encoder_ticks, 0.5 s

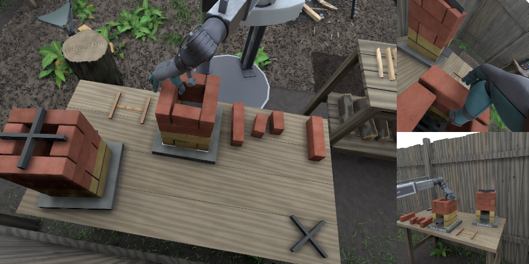R joints 37 98 153 -34 -86 71, 532 -485 305, 2 2 -100, -33 -95 -2, 74, tips 14 3 122, 21 91 122, 4 92 123, -12 93 119, -28 92 103. Torso joints 619. Base. Camera 1034 -498 990, -42 12 -90, 18 98 4
2469,3164,153,1665,1073,2857,74,14,3,122,21,91,122,4,92,123,-12,93,119,-28,92,103,619,0,0,2048

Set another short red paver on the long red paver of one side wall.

2410,3240,145,1649,968,2874,69,15,6,122,21,89,123,4,90,123,-12,91,119,-28,91,103,619,0,0,2048
